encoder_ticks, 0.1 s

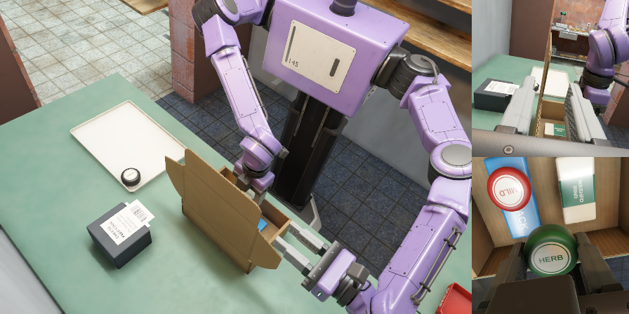R joints 112 -5 53 78 -36 -72 91, 483 67 118, -1 -1 -100, -8 -100 1, 57. L joints 93 42 62 48 56 -112 109, 611 231 293, -7 -100 0, -100 7 0, 35. Torso joints 833. Base. Camera 943 289 886, -54 -33 -77, -62 78 10
3317,1988,2654,2933,1635,1228,3083,57,3104,2527,2748,2589,2688,770,3286,35,833,0,0,2048

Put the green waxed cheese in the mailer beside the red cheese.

3286,1911,2672,2830,1660,1194,3091,54,3107,2528,2747,2594,2686,774,3285,35,832,0,0,2048
